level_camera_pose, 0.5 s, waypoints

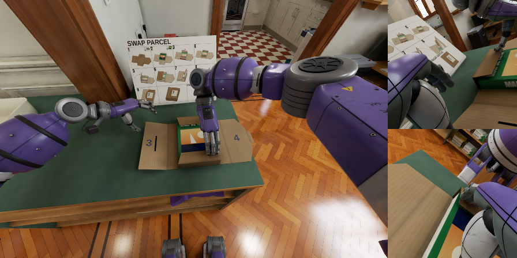R 65 438 302, 2 100 -1, 17 -1 -99, 96, tips 16 -35 108, 21 127 109, 4 130 109, -12 130 105. L -195 397 352, 38 92 14, -63 37 -68, 82, tips 15 2 124, 21 -95 126, 4 -95 126, -13 -96 121. Base. Camera 474, 0 79 61, 100 0 0
R516609325502600499517499401096t500500500i500500500m500500500r500500500 L451599338538592514437537432082t500500500i500500500m500500500r500500500 B500500500

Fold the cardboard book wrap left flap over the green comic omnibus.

R516610326502600500517499401096t499500500i500501499m500498501 L453609346541590516444538426082
